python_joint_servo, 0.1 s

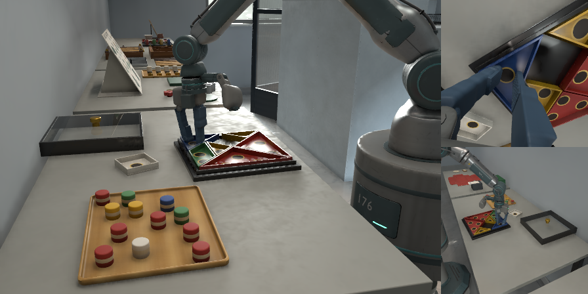R joints 41 41 94 3 50 -80, 463 -370 29, -4 9 -100, -59 80 10, 25. Torso joints 106. Base. Camera 854 653 394, -38 -86 -33, -91 41 0
arm.servo_j([0.723, 0.710, 1.640, 0.049, 0.878, -1.389])
arm.gripper.move(0.025)
torso.move(0.106)
base.move(0.000, 0.000, 0.000)

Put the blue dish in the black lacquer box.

arm.servo_j([0.723, 0.711, 1.640, 0.050, 0.879, -1.380])
arm.gripper.move(0.018)
